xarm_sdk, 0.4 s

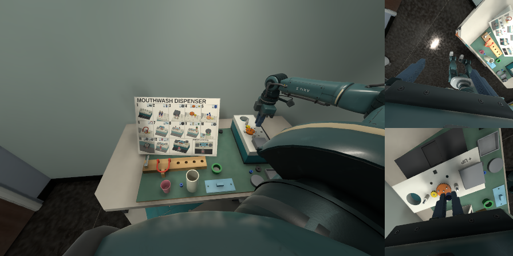R 315 -605 207, -1 0 -100, -73 68 0, 14. L 392 278 620, 0 0 -100, 0 -100 0, 110. Base. Head -35 42. Camera 98 -48 620, 61 -43 -67, -57 -82 0
right.set_servo_cartesian([314.7, -605.1, 206.6, 179.8, -0.2, -133.2])
right.set_gripper_position(106)
left.set_servo_cartesian([392.3, 278.1, 620.1, -180.0, -0.1, 0.0])
left.set_gripper_position(850)
base.move(0.0, 0.0, 0.0)
head.move(-35.0, 42.0)

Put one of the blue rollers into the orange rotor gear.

right.set_servo_cartesian([346.3, -597.1, 169.5, 180.2, -0.3, -123.9])
right.set_gripper_position(0)
left.set_servo_cartesian([392.4, 278.0, 620.1, -180.0, -0.1, 0.0])
base.move(0.1, 0.0, 0.0)
head.move(-34.9, 42.0)
